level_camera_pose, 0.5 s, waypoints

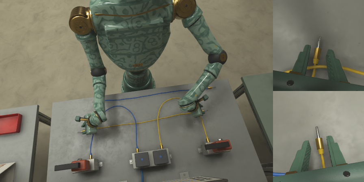R -366 1041 220, -61 77 -15, -24 0 97, 33. L 349 1039 333, 63 78 8, 14 -1 -99, 32. Base. Camera 1083, -4 91 41, 100 5 0
R408760305439577485476500597033 L587760333563578508514499401032 B500500500

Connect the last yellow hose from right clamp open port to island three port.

R408767305438577485476500597032 L587767333562578507512499401032
